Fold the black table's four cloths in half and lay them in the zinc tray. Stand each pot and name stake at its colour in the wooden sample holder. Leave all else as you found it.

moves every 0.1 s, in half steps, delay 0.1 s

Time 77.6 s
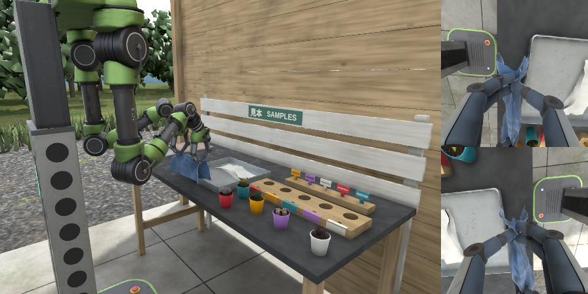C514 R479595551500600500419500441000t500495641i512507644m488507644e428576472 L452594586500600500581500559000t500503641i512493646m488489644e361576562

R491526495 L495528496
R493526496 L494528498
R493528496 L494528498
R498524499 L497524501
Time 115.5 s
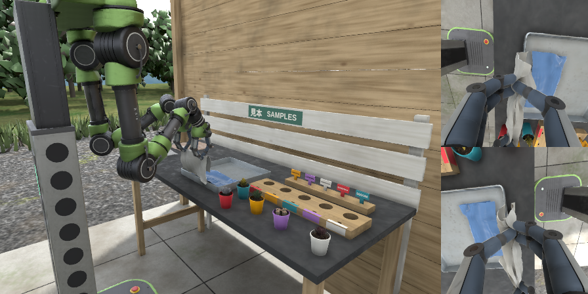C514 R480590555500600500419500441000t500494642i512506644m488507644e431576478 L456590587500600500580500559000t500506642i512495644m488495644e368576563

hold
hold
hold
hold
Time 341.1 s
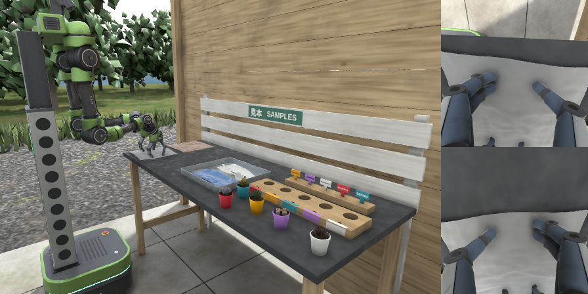C514 R398627693500600500416500445060t500461646i512538647m488538647e338576610 L373627732500600499583500556059t500539646i512462647m488462647e276576698

Rt500519496i500485498m500485498 L499504497t500480495i500516497m500515497
R500504500t500516496i500484497m500484497 Lt500483496i500516498m500513498
Rt500508499i500488499m500489499 Lt500492499
R500502500t500503501 L500502500t500514504i500493502m500491502
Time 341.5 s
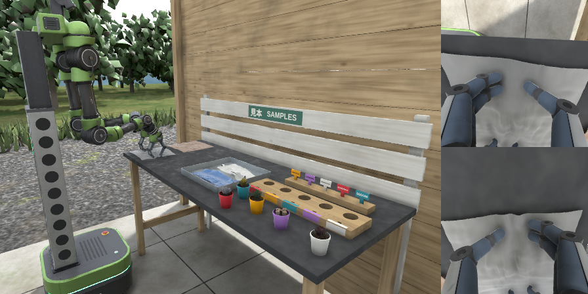C514 R398627693500600499416499445032t500478642i512527645m488527645e338576610 L373627731500600499583501556029t500521642i512473645m488475644e276576698

R498498499t500499502i500498501 L498498499500500500500i500490502
R499500497t500501501i500499501m500497501 Li500488503m500490502
Ri500499501m500496501 Lt500510501i500489502m500494501
Rt500503499i500498500 Lt500508501m500498501
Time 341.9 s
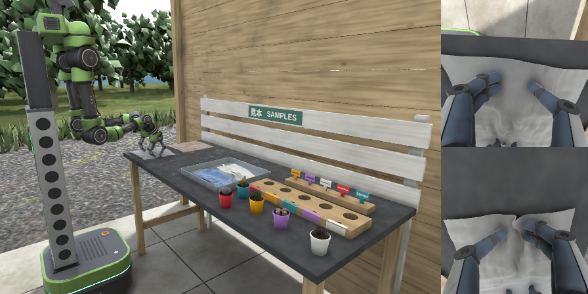C514 R398627693500600500416500445024t500480644i512520645m488522645e338576610 L373627731500600499583501556044t500530645i512469646m488469646e276576698

Rt500503500i500498500m500496500 Lt500503500i500492501m500499500
Lt500499500
Rt500500501i500500501m500499500
L497504497
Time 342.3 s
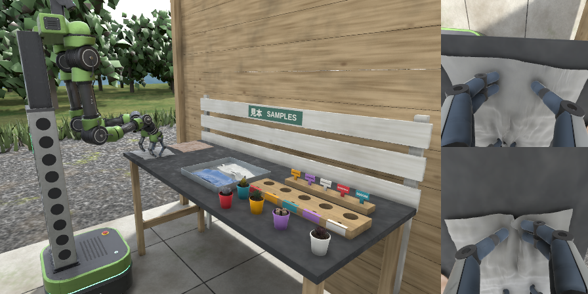C514 R398627693500600500416500445020t500482644i512518645m488519645e338576610 L374627731499600499583501556052t500536646i512467647m488467647e276576698

R497504497t500499501 Lt500496500i500500501m500503500
Rt500499501i500501501m500501501 L497506497t500489498i500508499m500509499
R498506499t500498501i500502501m500502501 Lt500478493i500517496m500517496
Rt500497501i500503501 L498504499t500475492i500522495m500520495
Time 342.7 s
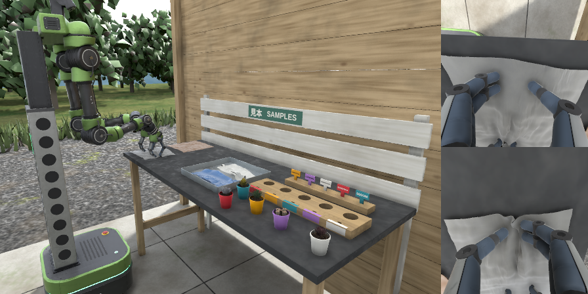C514 R398627693500600500416500445021t500481645i512518646m488519646e338576610 L373627731499600499583501556041t500528645i512468646m488471646e276576698

Rt500499501i500502501 Lt500484495
Rt500503499i500498500m500498500 L500502500t500513505i500494503m500491503
Rt500507498i500495499m500494499
R498498499t500509497i500493498m500492498 L498498499
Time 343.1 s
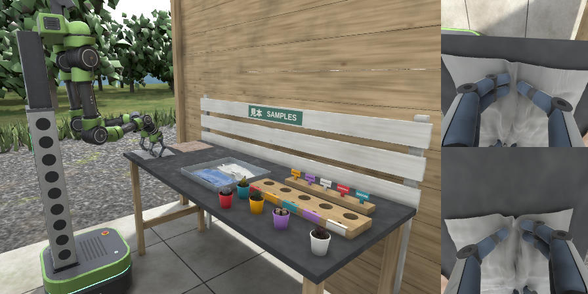C514 R398627693500600500416500445020t500482645i512518646m488519646e338576610 L373627731500600499583501556017t500517642i512484644m488482644e276576698

Lt500508502i500489502m500491502
Rt500507498i500493499m500495499 Lt500506502i500490502m500493502
Rm500496499 Li500490502
Rt500503499i500496499m500496499 Lt500505502i500491502m500495502
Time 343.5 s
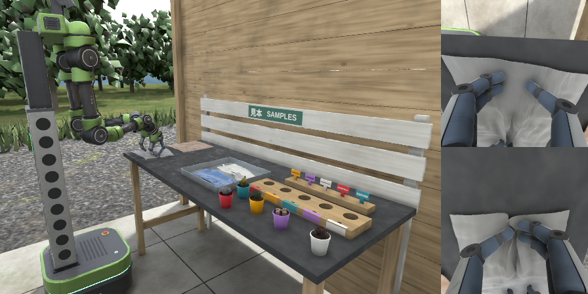C514 R398627693500600500416500445005t500491642i512512644m488512645e338576610 L374627731500600499583501556034t500526645i512475646m488474646e276576698

Rt500500501i500498500m500498500 Lt500505501m500495501
Rt500498502i500501501m500500501 Lt500507501i500492501m500494501
Rt500497502m500502501 L496502499t500507500
Rt500497502m500502501 L496500499t500507500i500493501m500494501
Ri500502501
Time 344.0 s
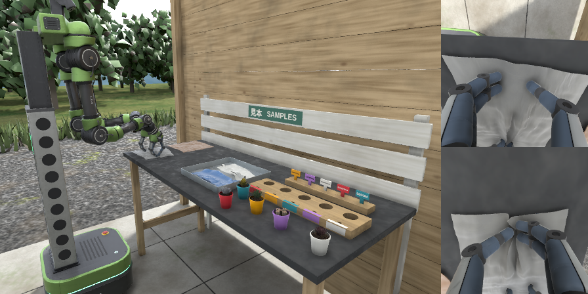C514 R398627693500600500416500445004t500490643i512510645m488511645e338576610 L373627731500600499583501556041t500529646i512470647m488472647e276576698

Rt500498501
Rm500501501 Lt500501500i500499500m500500499
Ri500502501 Lt500491498i500506498m500507498
Rt500499501m500501501 Lt500483496i500513497m500513497
Lt500476492i500518495m500518495
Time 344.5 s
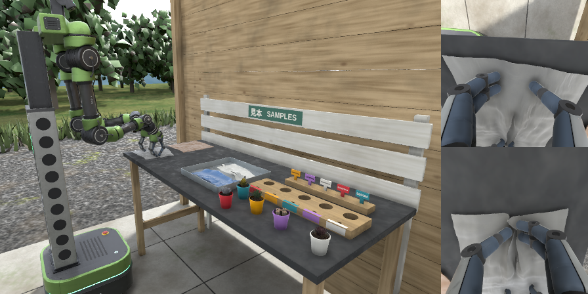C514 R398627693500600500416500445008t500487644i512511645m488513646e338576610 L373627731499600499583501556044t500532645i512469647m488471646e276576698

Lt500484495i500513497m500513497
R498502499 Lt500494499i500506499m500506499
Ri500501501 Lt500502503i500501502m500501502
Lt500505504i500498502m500498502
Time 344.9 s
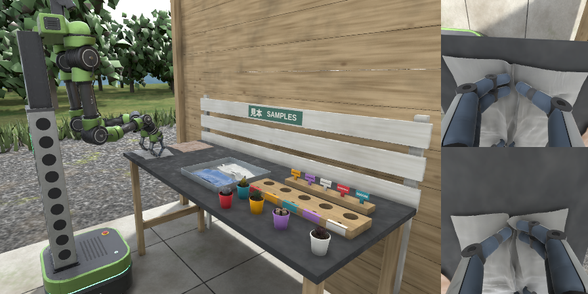C514 R398627693500600500416500445009t500487645i512511645m488513646e338576610 L373627731499600499583501556007t500511639i512485643m488487643e276576698

Li500498502m500498502
Lt500503502
Lm500498501
Lt500502501i500499501
L501500498t500502501i500499501m500499501
R500504500 L501502498t500502501i500499501m500499501
L499504497
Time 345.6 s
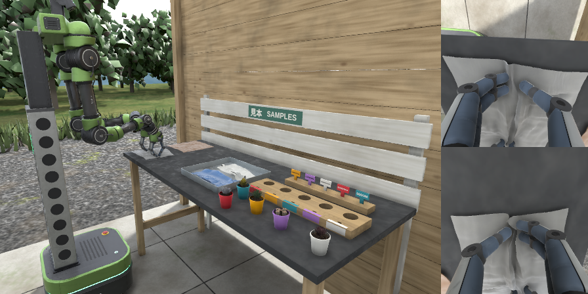C514 R398627693500600500416500445009t500487645i512511646m488513646e338576610 L373627731499600499583501556016t500517644i512482646m488484646e276576698

L498506499
hold
hold
R498506499
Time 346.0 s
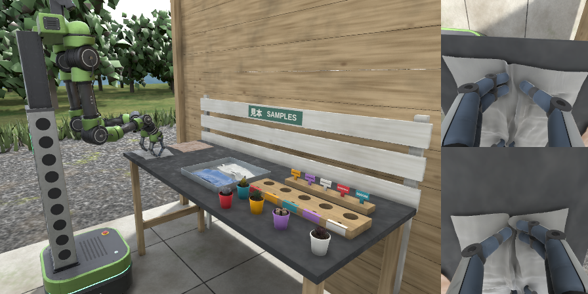C514 R398627693500600500416500445008t500487645i512511646m488513646e338576611 L373627731500600500583501556017t500517644i512482646m488484646e276576698

hold
R498504499t500501499i500500501m500499499 Lt500500501i500501500m500501500
Rt500505498i500497499m500496499 Lt500495499i500504499m500504499
Rt500508497i500495498m500493498 Lt500489496i500509497m500509497
Rt500511495i500493497m500491497 Lt500486494i500511496m500511496
R500504500t500511495i500491497m500490496 Lt500485494i500512496m500511496
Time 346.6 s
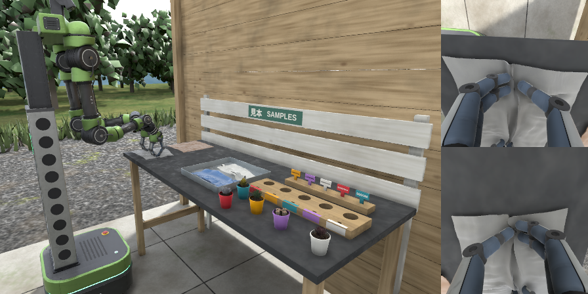C514 R398627693500600499416500445002t500492643i512510645m488511646e338576611 L373627731500600499583501556006t500511643i512486645m488489644e276576698

Rt500511494i500490496m500488495 Lt500486493i500513495m500512495
Rt500509496m500489496 Lt500488494i500511496m500511496
Ri500492497 L500504500t500490496i500509498m500510497
Rt500507497i500494498 Lt500493498i500506499m500508498
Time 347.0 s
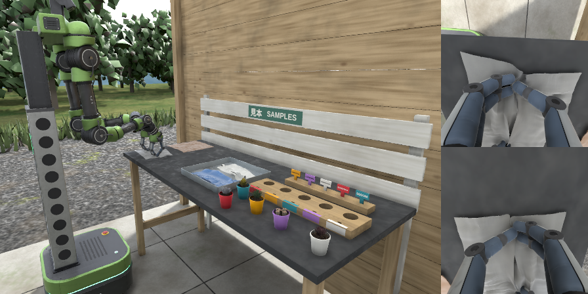C514 R398627693500600500416500445000t500496641i512506644m488510645e338576610 L373627731500600499583501556000t500506641i512492643m488492644e276576698

Rt500506497m500490496 Lt500495498i500504499m500506498
Rt500505498m500491497 L498506499t500497500i500503500m500505499
Ri500496499 Lt500500501i500501501m500503500
Rt500508497i500493498m500489496 Lt500499500i500502500m500504499
Rt500517490i500486493m500481491 L498506499t500492497i500507498m500509497
Rt500520487i500483491m500478489 Lt500488494i500510496m500512495
Rt500520487i500482491 Lt500480488i500517492m500519491
Ri500484492 L500504500t500479487i500518491m500520490
L500504500t500479487
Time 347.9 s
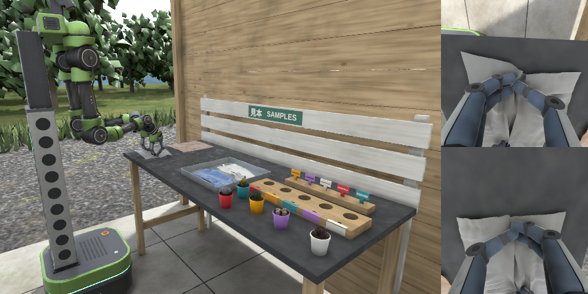C514 R398627693500600500416500445000t500498640i512503643m488510645e338576611 L373627731500600499583501556000t500505642i512493644m488493645e276576698

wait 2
R502496501 L500498500
R502490501 L500492500
R502484501 L500484500
R500480500 L498476499
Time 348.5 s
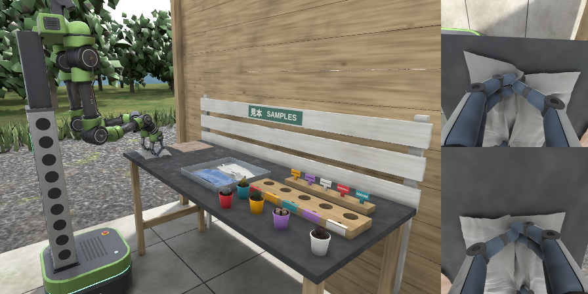C514 R398626693500600500416500445000t500499640i512502643m488508645e338576611 L373627731499600499583501556000t500505641i512494644m488493644e276576698

R499474497m500480490 L496472499
R499472497 L497472497
R498470499 L499472497
R500472500 L499470497502502501500
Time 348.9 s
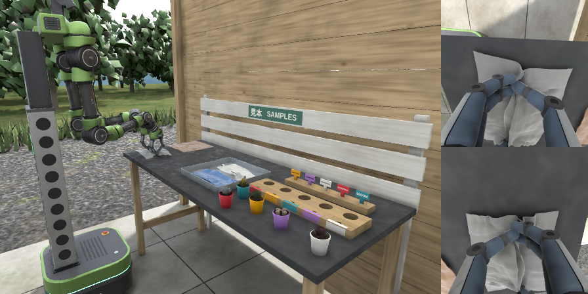C514 R398622693500600500416500445000t500499640i512502643m488507645e338576611 L373622731500600499583501556000t500505641i512494644m488494644e276576698

R500470500 L498468499
R500468500 L498468499500500500500
R500466500501498498500 L496466499
R500466500 L496466499
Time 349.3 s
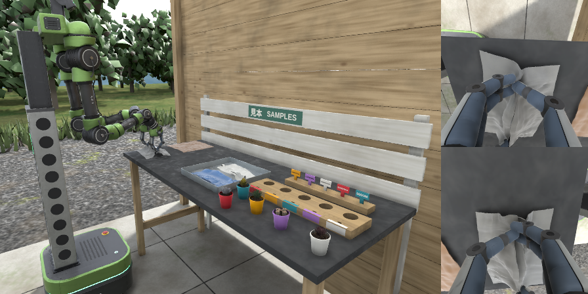C514 R398617693500600500416500445000t500499640i512502643m488507645e338576611 L373617731499600500583501555000t500505641i512494644m488494644e277576698

R500466500 L496464499500498500500
R500466500500498500500 L497464497
R500466500 L497464497
R499464497 L497464497500498500500
